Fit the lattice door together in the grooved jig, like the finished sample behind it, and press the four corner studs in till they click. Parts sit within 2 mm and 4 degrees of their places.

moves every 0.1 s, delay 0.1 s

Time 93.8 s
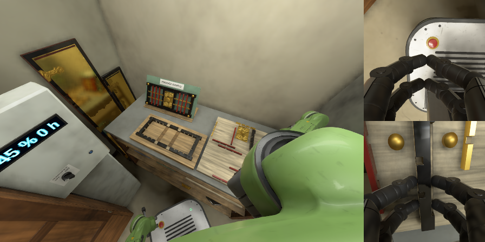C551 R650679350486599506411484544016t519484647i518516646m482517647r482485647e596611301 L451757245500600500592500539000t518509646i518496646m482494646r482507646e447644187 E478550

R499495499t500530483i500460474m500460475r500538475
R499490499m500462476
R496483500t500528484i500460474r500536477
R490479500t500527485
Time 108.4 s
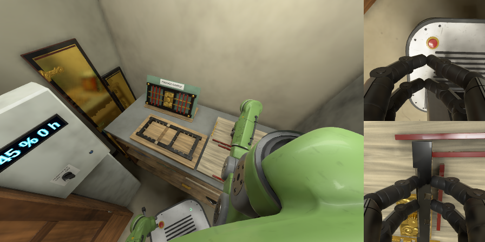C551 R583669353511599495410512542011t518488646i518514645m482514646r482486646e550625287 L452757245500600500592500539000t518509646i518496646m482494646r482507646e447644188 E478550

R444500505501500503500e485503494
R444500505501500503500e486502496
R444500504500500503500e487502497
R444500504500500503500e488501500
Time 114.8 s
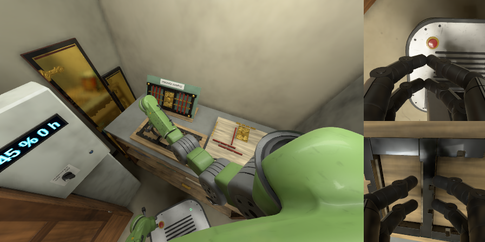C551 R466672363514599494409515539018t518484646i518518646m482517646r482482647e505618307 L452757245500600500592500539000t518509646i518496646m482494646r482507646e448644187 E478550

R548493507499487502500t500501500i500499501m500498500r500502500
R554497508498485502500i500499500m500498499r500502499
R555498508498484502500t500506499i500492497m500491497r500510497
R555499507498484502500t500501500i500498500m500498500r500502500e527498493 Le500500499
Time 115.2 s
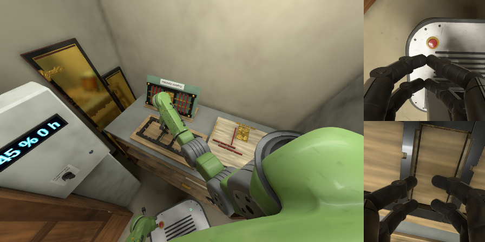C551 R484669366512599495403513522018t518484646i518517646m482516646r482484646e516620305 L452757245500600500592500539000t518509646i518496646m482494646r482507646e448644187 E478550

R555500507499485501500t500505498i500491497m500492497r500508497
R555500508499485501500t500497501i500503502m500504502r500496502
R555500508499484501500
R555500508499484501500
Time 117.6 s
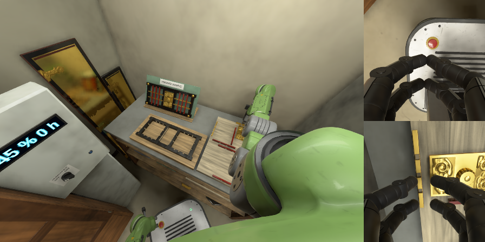C551 R615669387499600499455499411015t518484646i518516647m482515647r482484647e577601322 L451756245500600500592500539000t518509646i518496646m482494646r482507646e447644186 E478550

R502499500501499499500
hold
hold
hold
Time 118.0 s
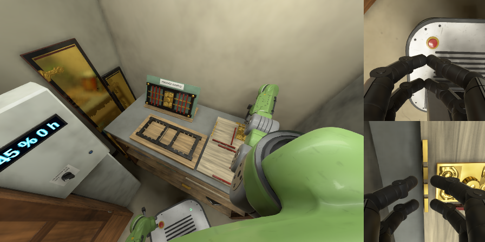C551 R617669388500600500456500410015t518484646i518516647m482515647r482484647e577602322 L452757245500600500592500539000t518509646i518496646m482494646r482507646e447644187 E478550

hold
R499498499
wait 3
R500500499t500499500i500501500m500502500r500499500
R500501500t500497500i500503500m500503500r500497500
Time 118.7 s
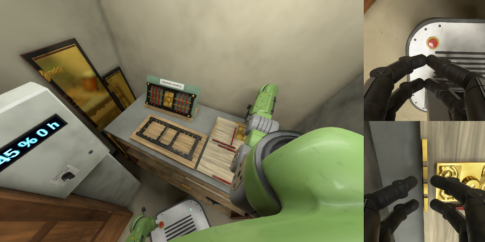C551 R617669388500600500456500410016t518484646i518516647m482515647r482484647e577602322 L452756245500600500592500539000t518509646i518496646m482494646r482507646e447644187 E478550

R501502500t500497500m500504500
R501504500
R502505500500501500500t500496500i500504500m500504500r500496500
R502505501t500497500i500503500r500497500
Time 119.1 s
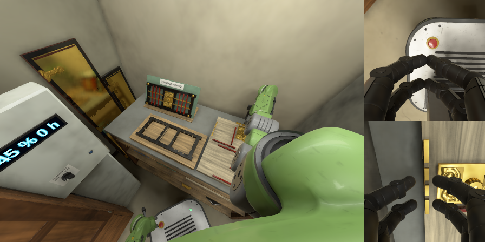C551 R617671388500600500456500410021t518481646i518518647m482519647r482482647e577602322 L452756245500600500592500539000t518509646i518496646m482494646r482507646e447644187 E478550

R502507501t500496500i500504500m500504500r500496500
R501509500t500498500
R500511500
R499513499
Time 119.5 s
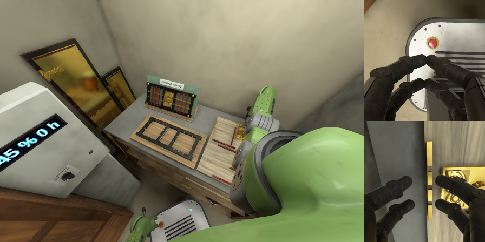C551 R618675389500600500455500411030t518477646i518523647m482523647r482478647e579602324 L452756245500600500592500539000t518509646i518496646m482494646r482507646e447644187 E478550

R499511499
R499508498
R498504496
R496501492
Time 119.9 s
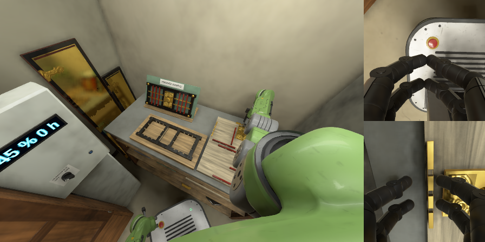C551 R618679389500600500455500410030t518477646i518523647m482523647r482477647e578604324 L452756245500600500592500539000t518509646i518496646m482494646r482507646e447644187 E478550

hold
hold
hold
hold
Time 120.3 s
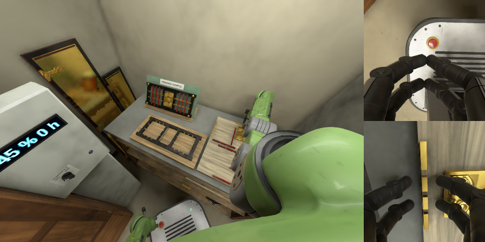C551 R617679388500600500455500410030t518477646i518523647m482523647r482477647e578606322 L452757245500600500592500539000t518509646i518496646m482494646r482507646e447644187 E478550

R500497500
R501494501
R500487500
R499481499t500503500i500497500m500497500r500504500
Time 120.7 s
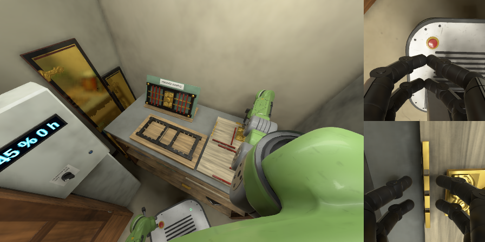C551 R618678388500600500455500410030t518477646i518523647m482523647r482477647e578605323 L452756245500600500592500539000t518509646i518496646m482494646r482507646e447644187 E478550

R498477498t500505500i500495500m500495500r500506500
R497476498500499500500i500495500
R497484498t500505500i500495500m500495500r500504500
Ri500496499m500496499r500505499
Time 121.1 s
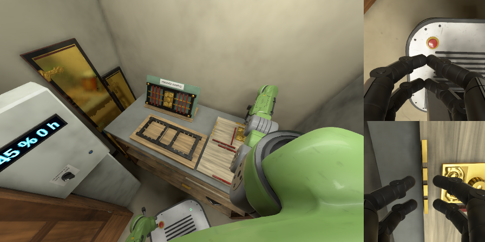C551 R617669388500600500456500410021t518482646i518518647m482519647r482482647e577603322 L452757245500600500592500539000t518509646i518496646m482494646r482507646e447644187 E478550

Rt500509497i500487495m500487495r500514495
Rt500501499i500497499m500498499r500503499
Rt500498501i500502501m500502501r500497501
R500502498
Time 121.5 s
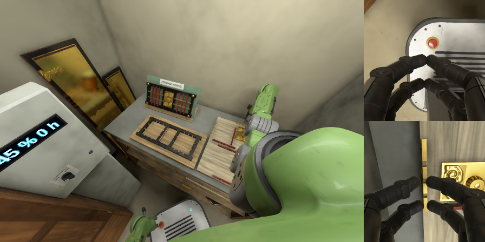C551 R617669388500600500456500410007t518487645i518511644m482511644r482490645e577602322 L452756245500600500592500539000t518509646i518496646m482494646r482507646e447644187 E478550

R500506498r500495501
R500511498t500499500i500502501
R499514499
R499517499i500501500
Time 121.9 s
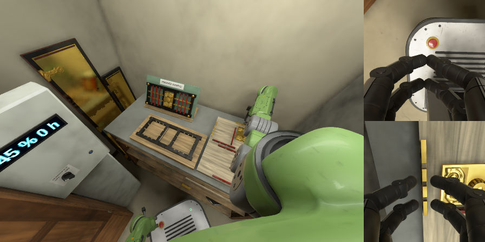C551 R617673388500600500456500410016t518484647i518516647m482516646r482484646e577603322 L452756245500600500592500539000t518509646i518496646m482494646r482507646e447644187 E478550

R499517498
R500514498
R500509499t500503500i500497500m500498500r500502500
R500504499t500505500i500495500m500496500r500504500
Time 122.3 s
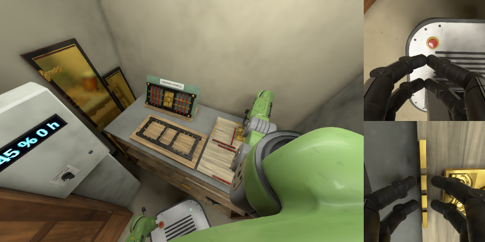C551 R617679387500600499456499410017t518483647i518516646m482516646r482484646e577606322 L452756245500600500592500539000t518509646i518496646m482494646r482507646e447644187 E478550

R499501499
R499500499t500505500i500495500m500496500r500504500
Rt500505500i500495500m500496500r500504500
Rt500505500i500495500m500496500r500504500
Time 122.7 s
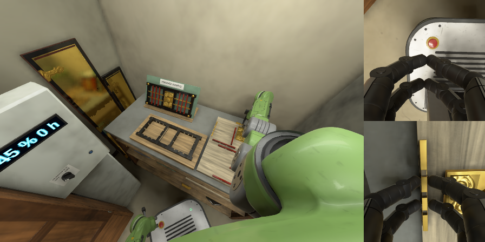C551 R617680387500600500456500410006t518490647i518511647m482512646r482489646e577606322 L452757245500600500592500539000t518509646i518496646m482494646r482507646e447644187 E478550

Rt500499500i500500499m500496500r500504500
Rt500507496i500489495m500491496r500509496
R500496499t500518490i500474486m500476487r500524487
R499490499t500527484i500463476m500465476r500536476
R495482498t500528483i500462474m500463474r500537474
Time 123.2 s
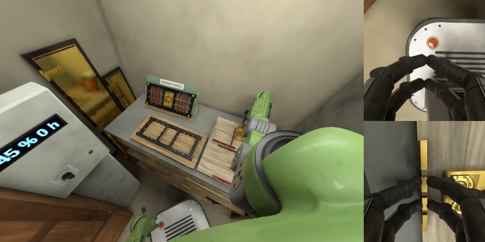C551 R617679387500600500456500410002t518491646i518509646m482509646r482491646e577606322 L452756245500600500592500539000t518509646i518496646m482494646r482507646e447644187 E478550

R489478496m500464475r500536475
R477480492501499500500
R465485488501498500500
R454492485501497500500
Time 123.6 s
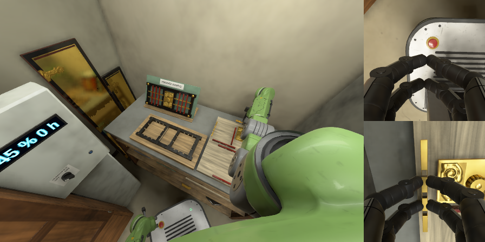C551 R610672385500600501457501410001t518492646i518509646m482509645r482492645e571610316 L451756245500600500592500539000t518509646i518496646m482494646r482507646e447644187 E478550

R448496484501497500500
R445498483501496500500
R445499483501496500500e470512473 Le499500500
R445500483501497500500
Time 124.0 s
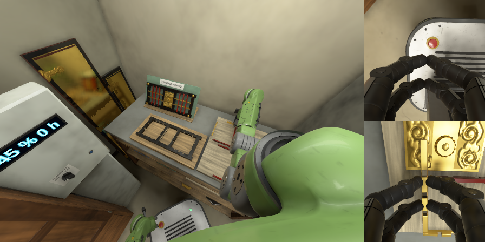C551 R590670379501600504461504408001t518492646i518509646m482509645r482492645e558617305 L452757245500600500592500539000t518509646i518496646m482494646r482507646e447644187 E478550

R445500483501497500500
R445500484501497500500
R445500484501497500500
R445500483501496501500
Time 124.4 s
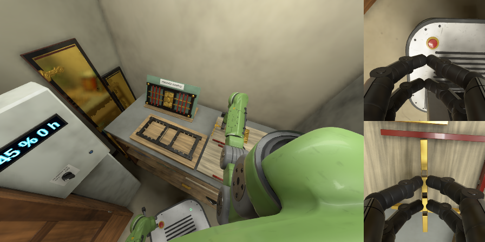C551 R568670373502600507465507406001t518492646i518509646m482509645r482492645e548622294 L452757245500600500592500539000t518509646i518496646m482494646r482507646e447644187 E478550

R445500483501496501500
R445501484501497500500
R445501484501497500500
R445500485501496500500
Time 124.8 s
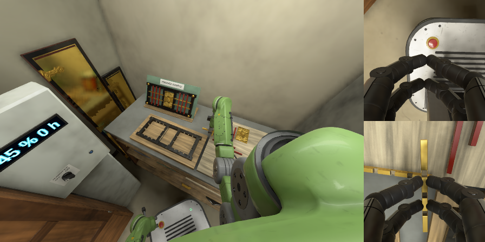C551 R548670367503600509469509405001t518492646i518509646m482509645r482492645e542624287 L452757245500600500592500539000t518509646i518496646m482494646r482507646e447644187 E478550

R445500488501496500500
R445500492501497500500
R445500496501497500500
R445500500502497500500
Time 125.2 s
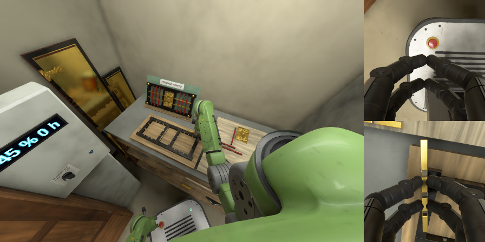C551 R522670362503599511475511404001t518492646i518509646m482509645r482492645e536626283 L452757245500600500592500539000t518509646i518496646m482494646r482507646e447644187 E478550

R444500502502496500500
R444500503502496500500e481497513
R444499503501497500500e479494514
R444500502501497500500
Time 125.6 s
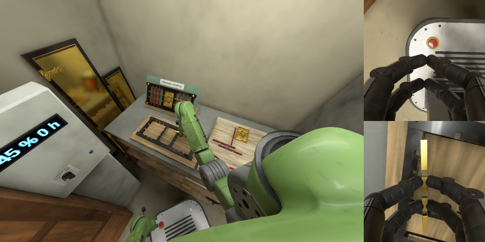C551 R502670363504599513479514403001t518492646i518509646m482509645r482492645e530626286 L452757245500600500592500539000t518509646i518496646m482494646r482507646e447644187 E478550

R444499503502497500500
R445499503502497500500
R445499503502496500500
R444499503502496500500
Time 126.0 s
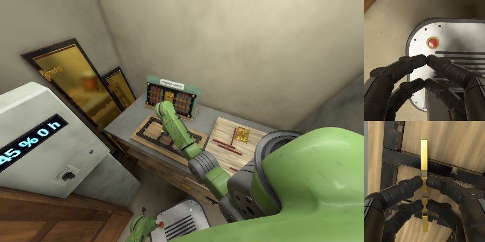C551 R476670364505599515484516403001t518492646i518509646m482509645r482492645e516623294 L452757245500600500592500539000t518509646i518496646m482494646r482507646e447644187 E478550

R444499502502497500500
R447499503503497501500
R452499503503497501500
R464499502502497501500
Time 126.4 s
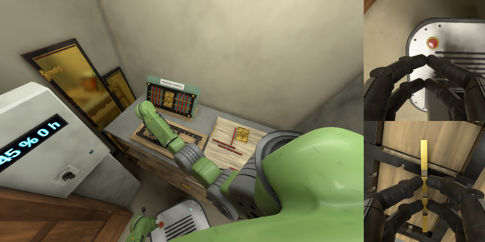C551 R456671365505598518488518402001t518492646i518509646m482509645r482492645e506619299 L452757245500600500592500539000t518509646i518496646m482494646r482507646e448644187 E478550

R476499501
R489499500
hold
hold
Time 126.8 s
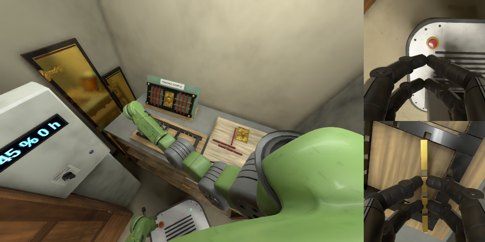C551 R445670365505598519491520402001t518492646i518509646m482509645r482492645e499616301 L452757245500600500592500539000t518509646i518496646m482494646r482507646e448644187 E478550

hold
hold
hold
R502500500
hold
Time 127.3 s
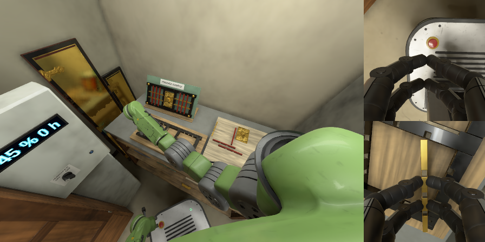C551 R445670365504598519491520402001t518492646i518509646m482509645r482492645e499616301 L452757245500600500592500539000t518509646i518496646m482494646r482507646e448644187 E478550

R502499500
hold
hold
hold
B502507492
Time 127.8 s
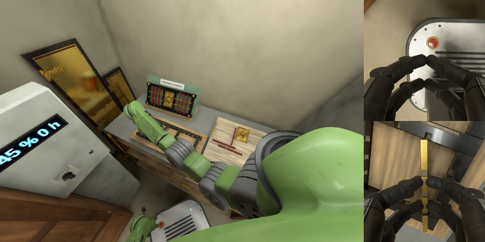C551 R445671365504598519491520402001t518492646i518509646m482509645r482492645e499616301 L452757245500600500592500539000t518509646i518496646m482494646r482507646e448644187 E478550

B506519477
B511533460
R496501499500500499500 B516544447
B519552438
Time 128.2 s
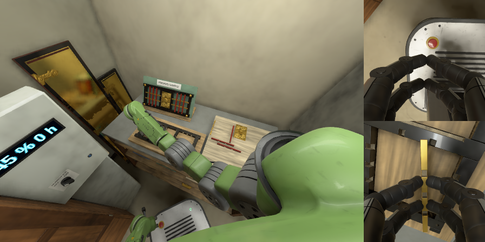C551 R444670365503598519490520402001t518492646i518509646m482509645r482492645e496616301 L450756245499600500592501539000t518509646i518496646m482494646r482507646e445644187 E478550

B521555434
B520555434
B518550439
B515542449
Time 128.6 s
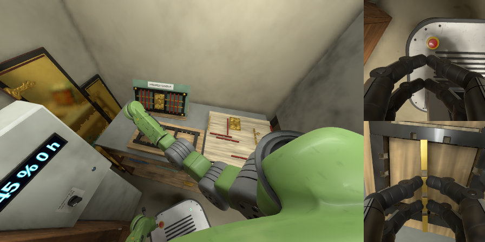C551 R445671366505598520491520402001t518492646i518509646m482509645r482492645e500616302 L453757246500600500592500539000t518509646i518496646m482494646r482507646e449644188 E478550

B511530462
B506517479
hold
hold
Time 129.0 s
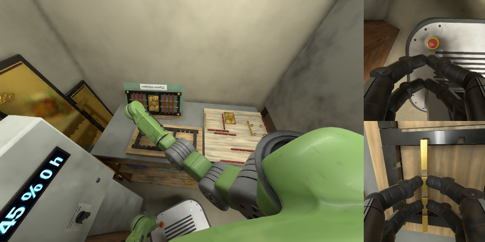C551 R446671366505598519491520402001t518492646i518509646m482509645r482492645e501616301 L454757245501600500592500539000t518509646i518496646m482494646r482507646e449644187 E478550

hold
R500499499
hold
hold
